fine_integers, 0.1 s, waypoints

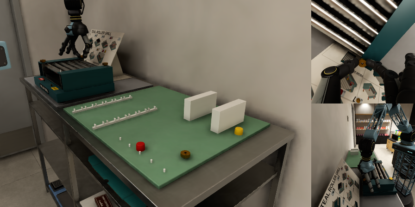R 754 210 162, 1 -4 -100, -17 98 -4, 18, tips 0 -24 175, 30 118 163, 0 17 177, -30 118 163. Base. Camera -227 -853 384, 81 47 -36, 50 -86 0
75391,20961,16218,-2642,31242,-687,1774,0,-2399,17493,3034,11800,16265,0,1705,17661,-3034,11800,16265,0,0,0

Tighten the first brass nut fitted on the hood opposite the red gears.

75533,20916,16095,-1824,31313,-691,320,0,229,16296,3034,11000,16865,0,-2191,15572,-3034,11000,16865,3,1,2
